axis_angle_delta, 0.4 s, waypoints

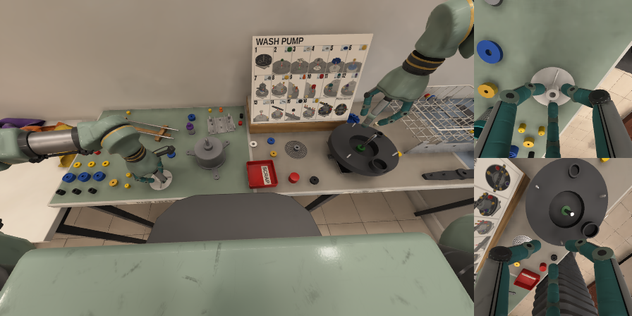R 439 -429 211, -3 -1 -100, -99 -12 3, 45, tips 0 -30 146, 26 16 146, -26 16 146. L 357 278 28, 0 0 -100, -57 -82 0, 31, tips 0 24 147, 20 -12 147, -20 -12 147. Base. Camera 94 -3 558, 53 -2 -85, -4 -100 0

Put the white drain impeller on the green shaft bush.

right position: 0.0 0.0 0.0; gripper: 4.5; thumb: 0.0 0.0 0.0; index: 0.0 0.0 0.0; middle: 0.0 0.0 0.0
left position: 0.1 -0.1 -0.2; gripper: 1.8; thumb: 0.0 -0.7 0.0; index: -0.5 0.3 0.0; middle: 0.5 0.3 0.0
base: 0.0 0.0 0.0
